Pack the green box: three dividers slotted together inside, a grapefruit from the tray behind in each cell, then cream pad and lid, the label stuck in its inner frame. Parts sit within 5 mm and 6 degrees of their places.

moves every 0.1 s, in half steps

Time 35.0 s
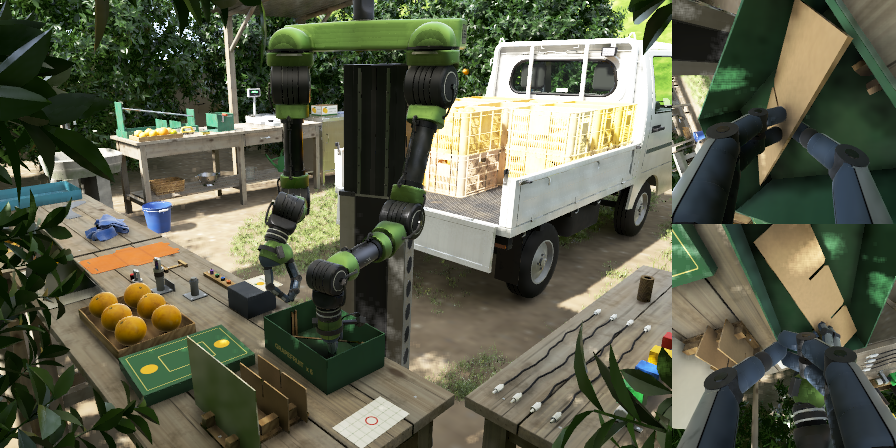C517 R469643555528591469586491550000t500494644i512503646m488504646e467608666 L500669545509575565494566425000t500510644i512494646m488493646e547601590

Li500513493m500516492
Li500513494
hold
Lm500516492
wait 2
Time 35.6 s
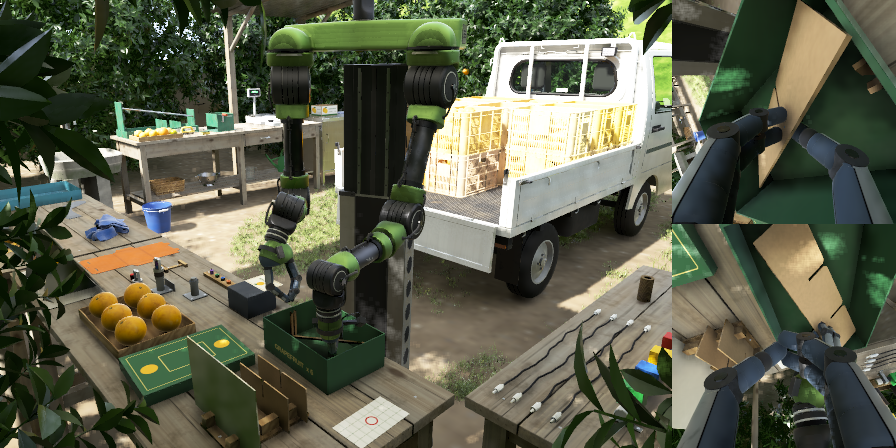C517 R469643555528591469586491550000t500494644i512503646m488504646e467608666 L500669545509575565494566425000t500509644i512495646m488493646e547601590

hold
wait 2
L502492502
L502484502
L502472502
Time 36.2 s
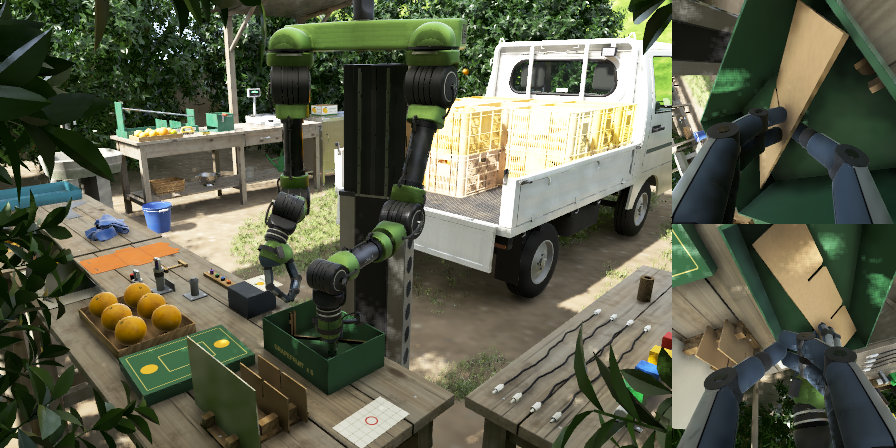C517 R469643555528591469586491550000t500494644i512503646m488504646e467608666 L500668545509575565494566425000t500509644i512495646m488493646e547602590

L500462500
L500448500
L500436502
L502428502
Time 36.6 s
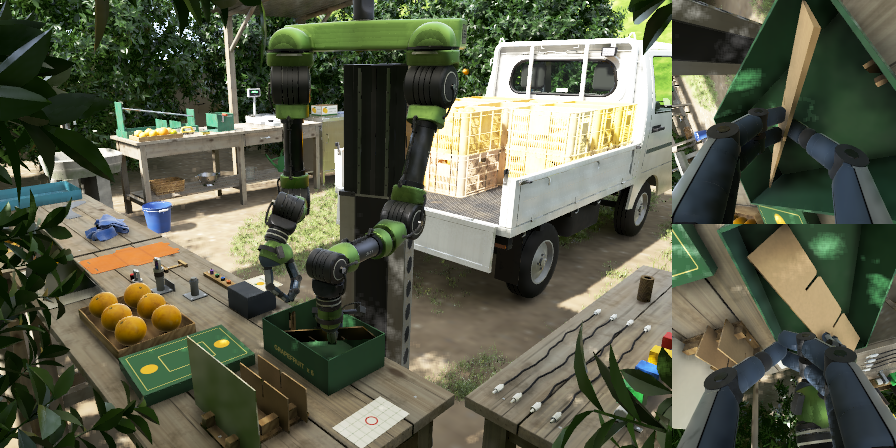C517 R469643555528591469586491550000t500494644i512503646m488504646e467608666 L500662545509575565494566425000t500508643i512494646m488493646e548602591

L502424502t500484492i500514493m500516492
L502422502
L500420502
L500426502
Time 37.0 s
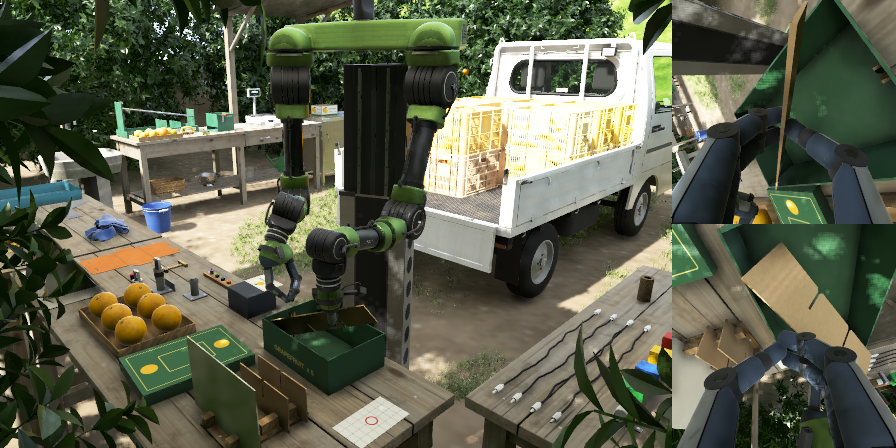C517 R469643555528591469586491550000t500494644i512503646m488504646e467608666 L500648545509576565494565425000t500508643i512494646m488493646e548602591

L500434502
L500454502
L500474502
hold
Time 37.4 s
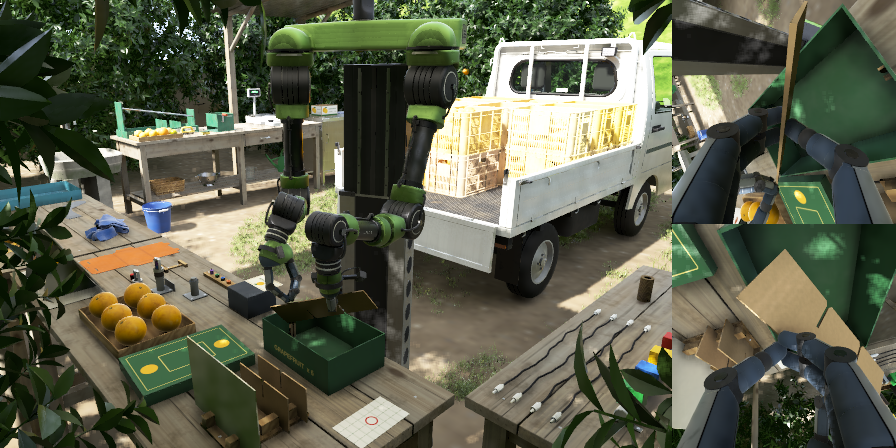C517 R469643555528591469586491550000t500494644i512503646m488504646e467608666 L500639545509575565494566425000t500508643i512494646m488493646e547601590

L502496502
hold
hold
R486478498494504490500i500500499
R472456496488508480500t500494501i500507500m500507501
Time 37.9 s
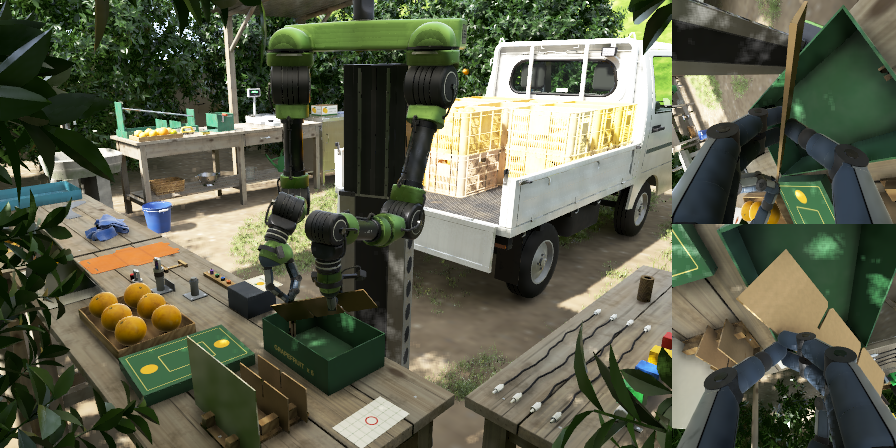C517 R469643555528591469586491550000t500494644i512503646m488504646e467608666 L500639545509575565494566425000t500508643i512494646m488493646e547601590

R452432498478516464500t500485501i500515500m500516501 Lt500485493i500515492m500517492
R442422504472522454500t500482501i500519501m500519501 L498496500
R436420510466526446500 L486484492504496504500
R436424516464528440500 L470468482510492510500
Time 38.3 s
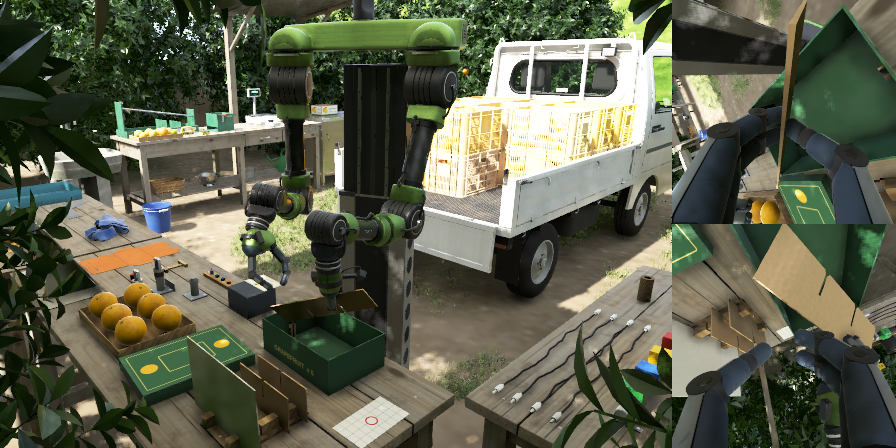C517 R461631555544576453587476542026t500477646i512520647m488521647e469607670 L499639545509575566494566425000t500508643i512494646m488493646e547601589

R440430516462530438500i500504500 L450454468520486520500
R444434516464530438500 L434448458530478532500
R448438512464530438500 L428448452538472540500
R452440510462530438500 L430448452542468546500
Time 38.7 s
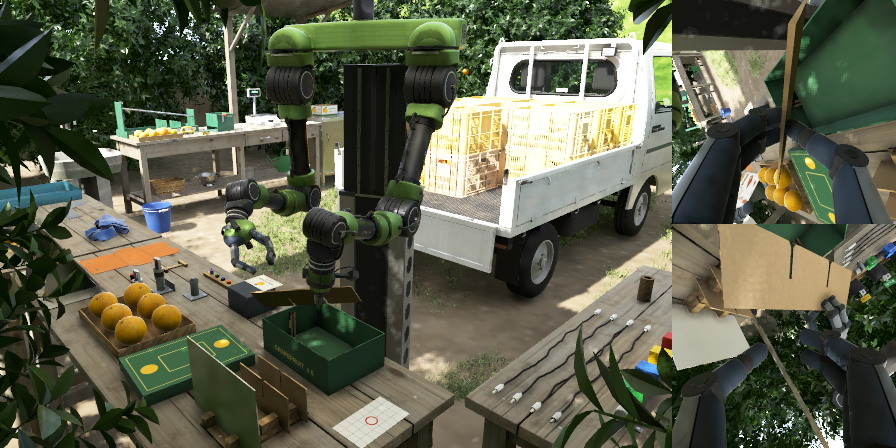C517 R451619556556546431581453535032t500475646i512524647m488524647e474607675 L489631539491565576491575435000t500508643i512494646m488493646e543596579

R456442508462530438500 L436442456544468548500
R458442504462530438500 L440432460544468548500
R462440498462530438500 L440416460544466548500
R464440490462530438500 L438402460544466548500
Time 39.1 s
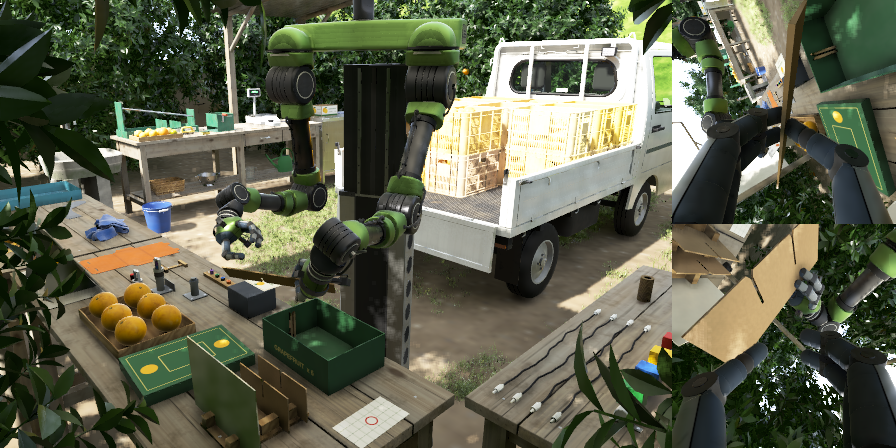C517 R444610556554514417569436534032t500475646i512524647m488524647e478606677 L479622533466541584481585451000t500508643i512494646m488493646e543591569

R470438478462530438500 L436390460544468546500
R476436466462530438500 L434382460542470544500
R486434446464528442500 L438384462536474538500
R496434430468524448500 L442392466530478532500
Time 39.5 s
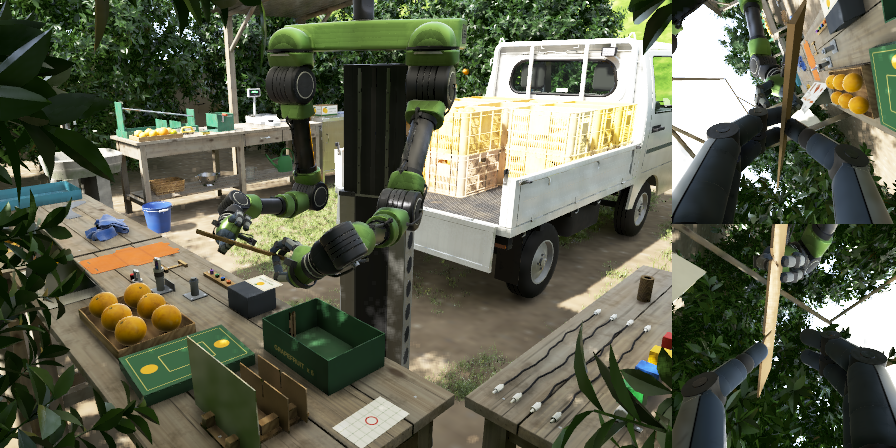C517 R439597551535475410547422540032t500475646i512524647m488524647e478606678 L466601525442505581464588469000t500508643i512494646m488493646e542586563

R506442428476518460500 L452414472520484522500
R510456438484512474500 L462438480514490514500
R510474462492506486500 L476464488t500486494m500517491
R506486482
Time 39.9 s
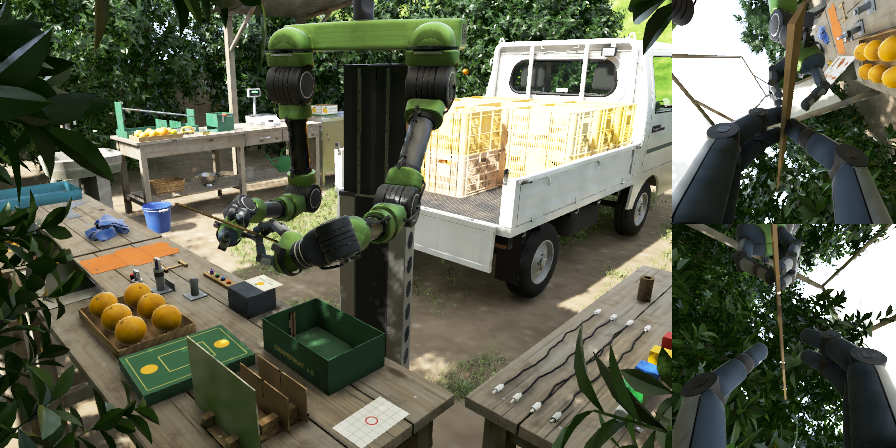C517 R439589540521459411536419546032t500475646i512524647m488524647e473607674 L459589520437491577457587475000t500508643i512494646m488494646e540583560

hold
L502496504500500502500
hold
hold
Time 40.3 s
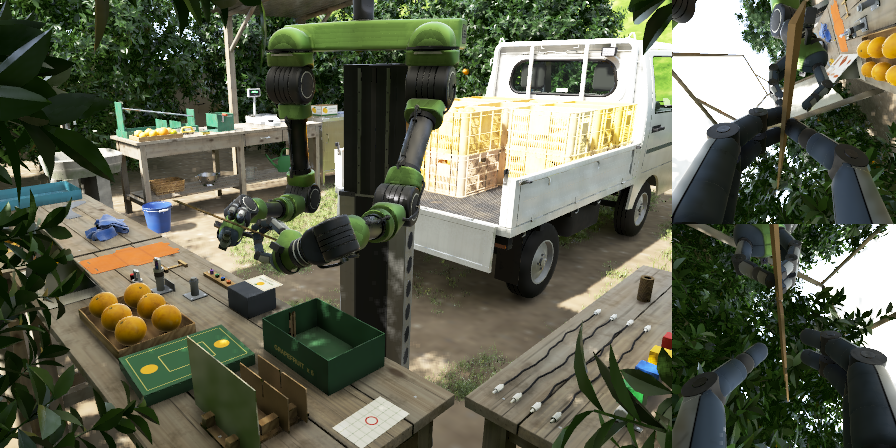C517 R439589539520459411535419546032t500475646i512524647m488524647e473607674 L458588520437491577457587475000t500508644i512494646m488494646e539582559

hold
R506496486t500506500i500494500m500494500
R510490472500502498500
R514486464t500506500m500494500
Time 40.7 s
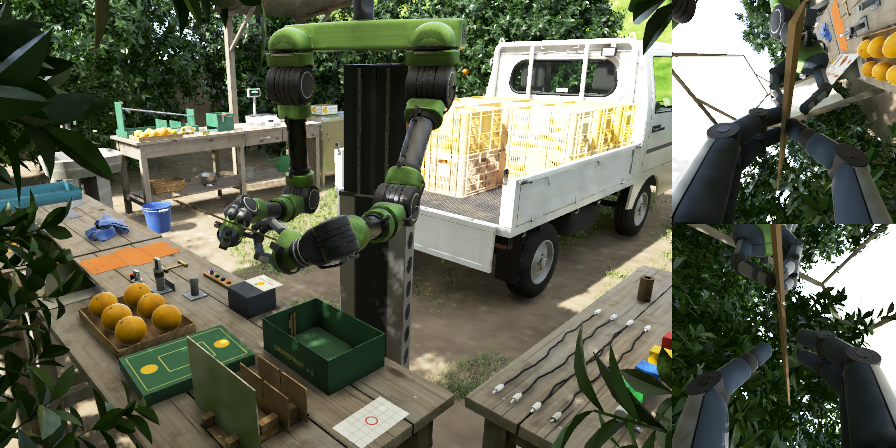C517 R440588536520459411535418546022t500480646i512520647m488519647e472607672 L458588520437490577456586475000t500508644i512494646m488494646e540582559

R514486466t500506500i500494500m500494500
R510490478t500506500i500494500m500494500
Rt500506500i500494500m500494500
R504498500502500500500t500506500i500494500m500494500
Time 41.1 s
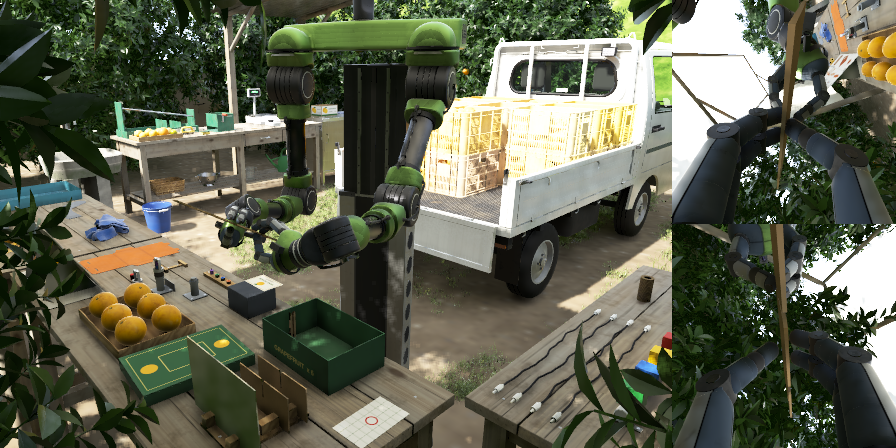C517 R441587532519459411535418545009t500487646i512513647m488513647e470608669 L458588520437490577456586475000t500508644i512494646m488494646e540582559

Rt500506500i500494500m500494500
Rt500506500i500494500m500494500
Rt500505500i500494500m500494500
Rt500504498i500496498m500496498
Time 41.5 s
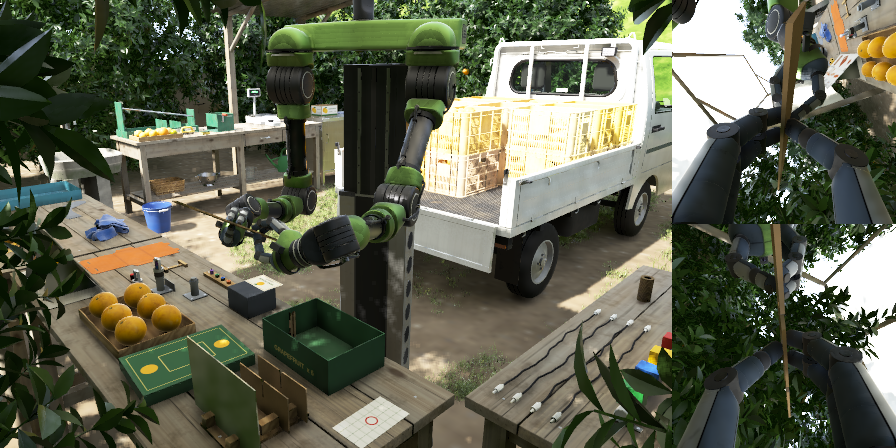C517 R442587532519459411535418545000t500491647i512508648m488508648e470607669 L458588520437490577456586475000t500508644i512494646m488494646e540582559

Rt500512493i500491495m500490495
Rt500519489i500486492m500485492
R500498502t500520488i500484492m500484491
Rm500484492
hold
Rt500519490
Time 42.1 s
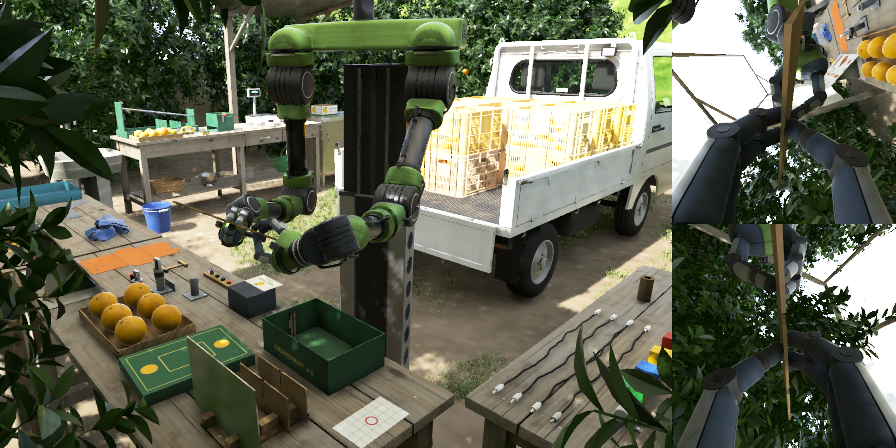C517 R441587532519459411535418545000t500493645i512508646m488507646e470608669 L458588520437490577456586475000t500508644i512494646m488494646e539582559

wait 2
Lt500486494i500516491m500517490
Lt500490496i500512494m500513493
Lt500496499i500504498m500505498
Lt500501500i500499500m500499500
Lt500502500i500498500m500498500
Lt500503500i500497500m500497500
Lt500504500i500496500m500496500
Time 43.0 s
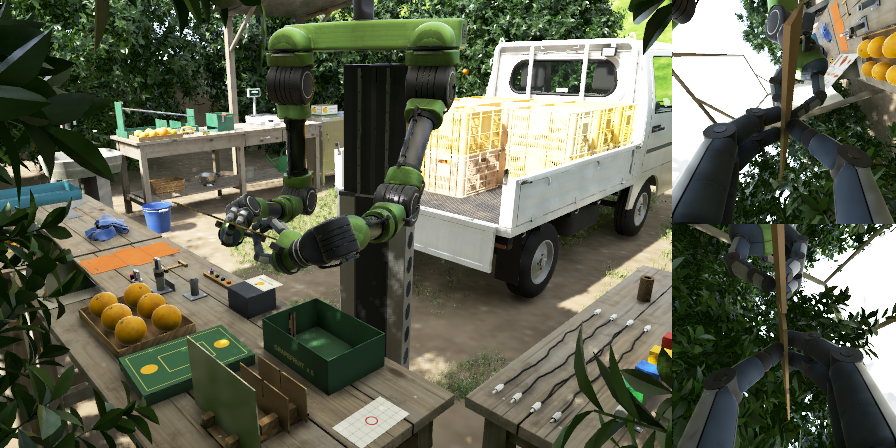C517 R441587532519459411535418545000t500493645i512508646m488507646e470608669 L458588520437490577456586475002t500511644i512491646m488491646e540582559

Lt500513501i500487500m500487500
Lt500512501
Lt500507501i500491500
hold
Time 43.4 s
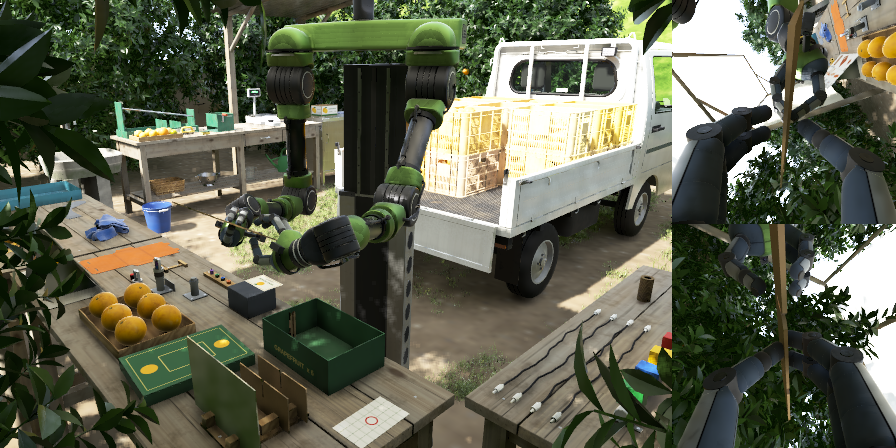C517 R441587532519459411535418545000t500493645i512508646m488507646e470608669 L458588520437490577456586475027t500523645i512479646m488479646e540582559

hold
Lm500499500
L504500500
L516502482t500501500
L534504464498498498500
L554508452494494496500
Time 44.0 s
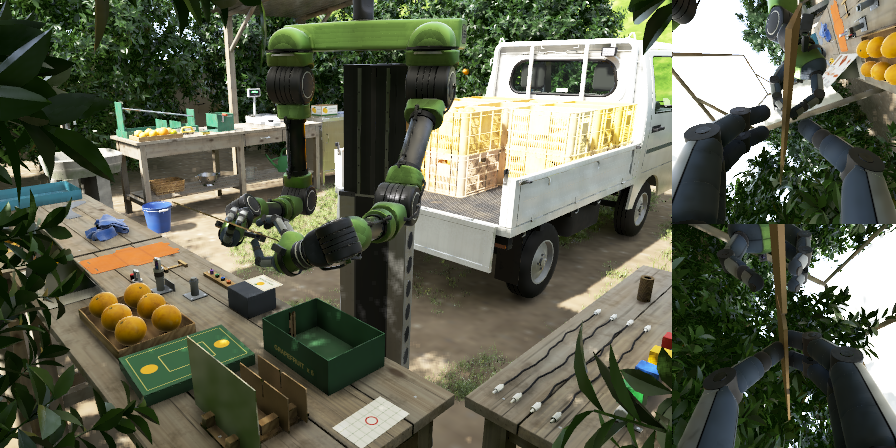C517 R441587532519459411535418545000t500493645i512508646m488507646e470608669 L459588519437490577456586475028t500523645i512478647m488478647e540581558

R504502502 L570516454490490492500
R518516510504496508500 L586526478480482484500
R534536520508490516500 L600540510470474476500
R554556532516482532500 L610554546464466470500
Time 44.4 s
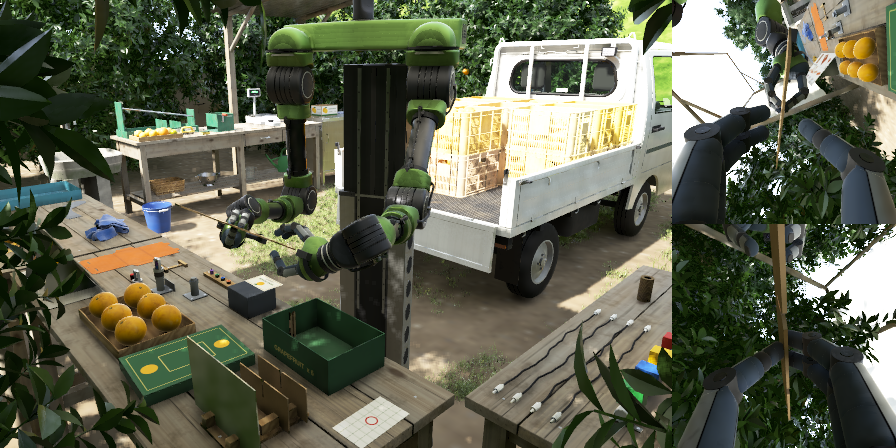C517 R443588532521461410536418544000t500493645i512508646m488507646e470607671 L471592512431500573464587466028t500523646i512478647m488478647e547586560

R568568542522474544500 L614562570460462468500
R574570544528468554500 L616568588460462468500
R574570542530466558500 L616570598460462468500
R570564536532464560500 L616572604462464470500
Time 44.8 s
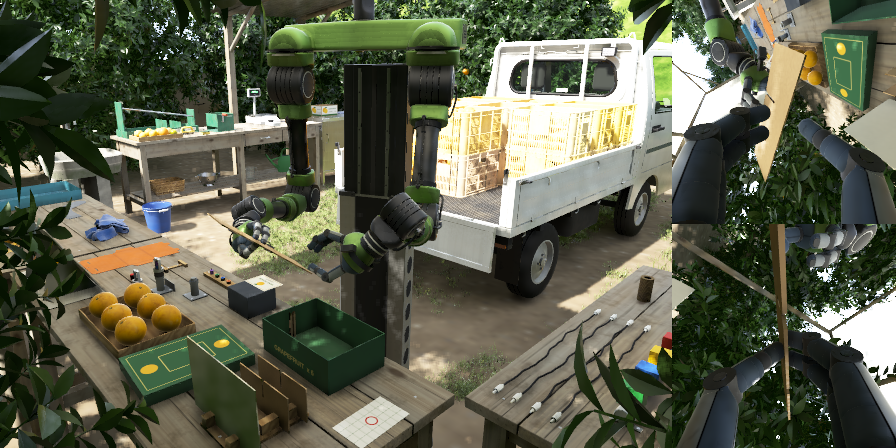C517 R456601540544484412552425540000t500493645i512508646m488507646e472607675 L492604524419531550493579439028t500523646i512478647m488478647e559602585

R566562534532464562500 L614574604462466470500
R562558532532464562500 L614576604464470472500
R562554532532464562500 L612576604468472474500
R560552530532464560500 L610574600472474478500
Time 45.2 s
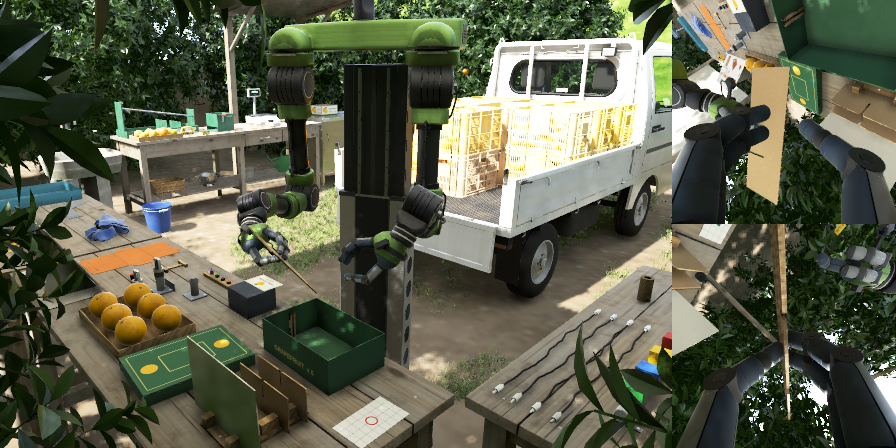C517 R467612545561518423568439540000t500493645i512508646m488507646e471607676 L511618540419553525518564425028t500523646i512478647m488478647e568608618

R558550530532464560500 L602568592476478480500
R556550528532464560500 L580554570484486486500
R552546524530466558500 L548532542490492492500
R538534516522476542500 L520514518
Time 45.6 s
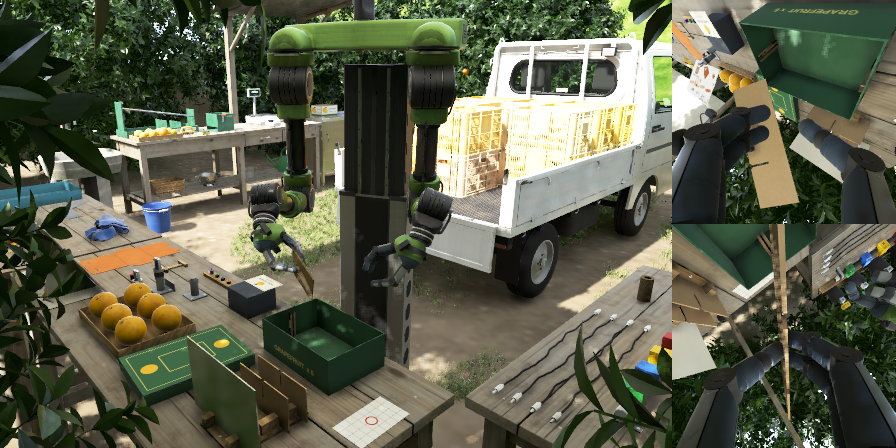C517 R476621550563552442578457546000t500493645i512508646m488507646e469607672 L525627553422562511531553421028t500523646i512478647m488478647e570604644

hold
hold
hold
hold
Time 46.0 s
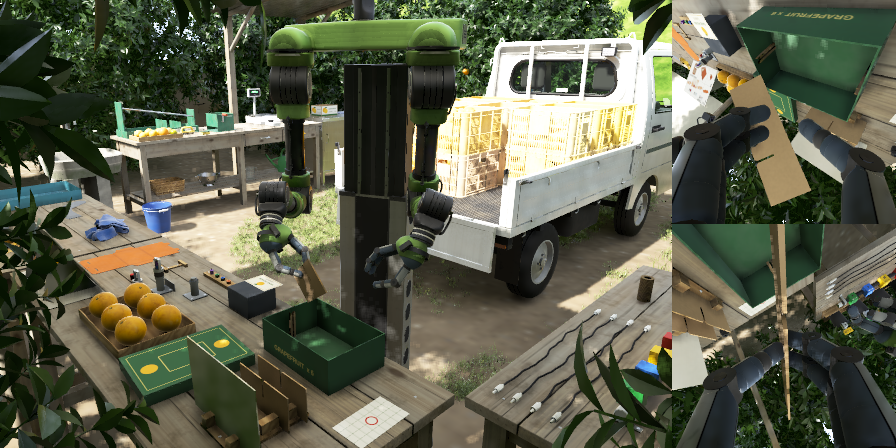C517 R479624551560561449579462548000t500493645i512508646m488507646e468607670 L526628553422562510532552421028t500523646i512478647m488478647e570604645

hold
hold
Rt500518491i500483492m500483492
R502498504
hold
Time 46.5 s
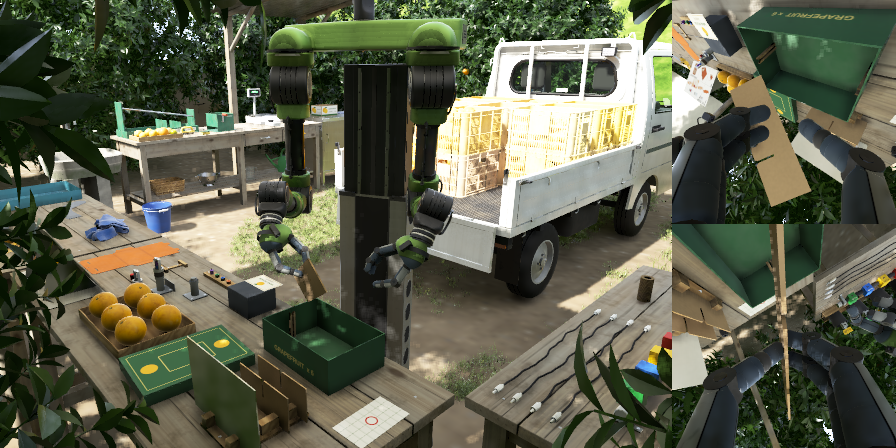C517 R479624551560561449579462548000t500493645i512507646m488507646e468607671 L526628553422562510532553421028t500523646i512478647m488478647e570604645

R502498504
hold
hold
R510512506504496510500
R520524510508490518500
